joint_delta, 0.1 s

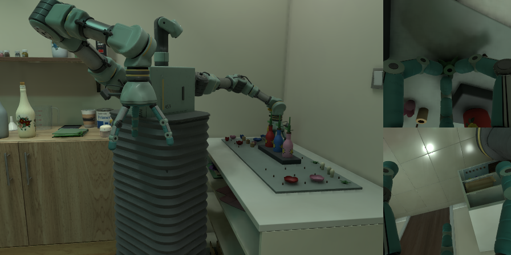R joints -17 125 11 110 -85 85 90, 388 -426 280, 0 0 -100, 0 100 0, 142, tips 0 -82 147, 71 41 147, -71 41 147. L joints 61 94 -95 65 -92 70 -43, 236 744 22, 0 0 -100, 99 16 0, 20, tips 0 21 132, 13 -8 131, -14 -10 131. Torso joints 332. Base. Camera 973 -897 451, -64 74 -19, 76 65 1

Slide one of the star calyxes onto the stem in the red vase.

R501500500500500500500500 L519536565539425588492485t500497499i499502499m502503498 B500500500
